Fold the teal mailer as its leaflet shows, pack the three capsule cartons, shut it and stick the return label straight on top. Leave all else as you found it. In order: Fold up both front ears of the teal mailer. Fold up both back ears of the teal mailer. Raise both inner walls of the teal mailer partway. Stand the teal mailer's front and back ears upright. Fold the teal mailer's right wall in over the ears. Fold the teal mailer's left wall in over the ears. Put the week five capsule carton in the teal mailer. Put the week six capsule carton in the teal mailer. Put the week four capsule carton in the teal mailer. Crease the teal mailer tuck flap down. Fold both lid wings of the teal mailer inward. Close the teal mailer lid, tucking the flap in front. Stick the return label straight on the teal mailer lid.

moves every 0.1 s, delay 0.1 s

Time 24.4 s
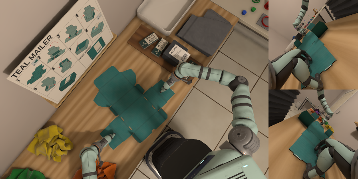C577 R551799317489599492419487443030t513509591i513568591m505537562e638742309 L463799243509599510430513429030t512490591i513432591m505463562e458743155

R498485496498499503500t500504499 L504485502502500497500t501497499
R498481496496500505500t500505498 L505481502505500495500
R497479494494500508500 L506479502508500494500t501495498
R495478493493500510500t500506497 L507478504509500492500t500494497e500501497
R493480492492500511500 L509480506510500490500e501504499
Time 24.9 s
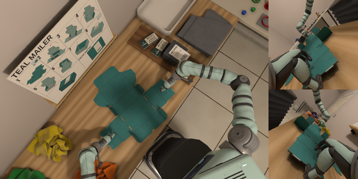C577 R550791317482598487420478444031t513508592i513568591m505537562e640741309 L464791244515598516432522430032t513492592i513432591m505463562e458741153

R491482490491500512500t501506497 L510481508511500489500t500494497
R489485488490500513500 L513485510511500489500t500495498
R487490487490499512500 L514490512511500489500e508521504
R485496486492499509500e491523492 L516495514509501491500e509525508
R483500484495500506500t502498500e490522493 L518500515506501494500t500501500e508522510
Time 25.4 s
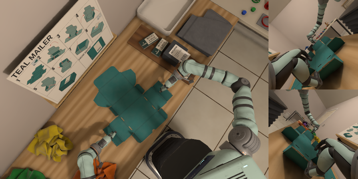C577 R544781312462589473428454449023t512516589i513568591m505537562e641745307 L469781248532589533438547437025t513485589i513432591m505463562e460745152

R482505484497500504500t502496501 L518505516t500503501
R482509484t502493502 L518509516t501506501
R483507485t501494501 L517507516t500506501
R486505484t500495501 L517505513t500504501
R488507485 L517508510t500504500
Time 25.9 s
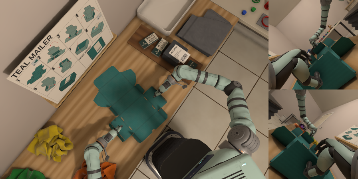C577 R535783304457585469431447451027t514512590i513568591m505537562e635753305 L478783257537585537440553439027t513487590i513432591m505463562e462753157

R490508488501500499500 L513508508t500503500
R498493496504500495500 L503494503497499503500
R507476502507500491500 L494478498493500507500
R514474499509500488500t500500499 L489475498490500509500
R517479492510500488500 L487480503489500510500t500500499
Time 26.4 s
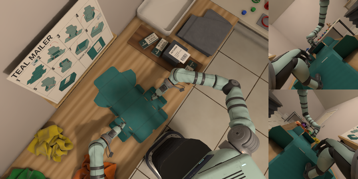C577 R532781301464590474427455448030t514509591i513568591m505537562e633749307 L482782260533589533438546437031t513491591i513432591m505463562e461750160

R517485485512500490500t500501499 L486484510489501510500t500499499
R515490479514500492500t499501500 L486488517489501510500
R512494473515499494500e503476506 L488492524488502510500t500499500
R510496469516499496500 L490495530488502510500
R509497467516499497500 L492497534489503510500
